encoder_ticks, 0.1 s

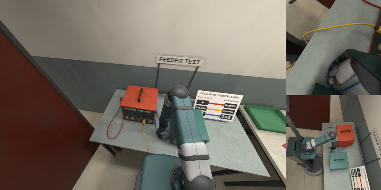R joints -15 62 115 13 -60, 360 57 830, -29 -62 -73, 10 74 -66, 21, tips 16 21 124, 15 72 125, 6 43 74. Torso joints 797. Base. Camera 18 189 1749, 67 13 -73, 19 -98 0
1880,2751,3355,2200,1364,21,16,21,124,15,72,125,6,43,74,797,0,0,2048

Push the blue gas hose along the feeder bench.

1863,2750,3369,2193,1364,21,15,21,124,15,71,125,6,43,74,797,0,0,2048
